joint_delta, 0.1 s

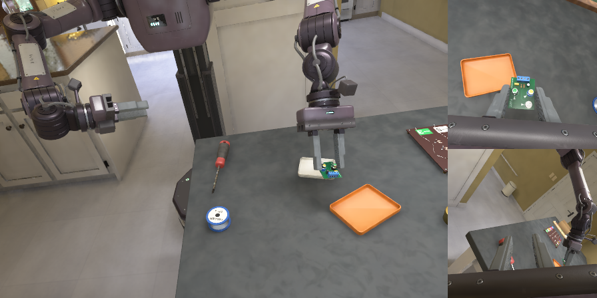R joints 90 29 -118 65 10 82 -156, 527 -12 208, -51 83 -24, 44 49 76, 30. L joints 101 59 -123 77 -32 -2 -54, 684 422 107, 62 -2 -78, 19 -97 17, 39. Torso joints 767. Camera 1172 293 537, -79 -14 -59, -6 99 -16

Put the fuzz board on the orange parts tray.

L475449503432476449546492
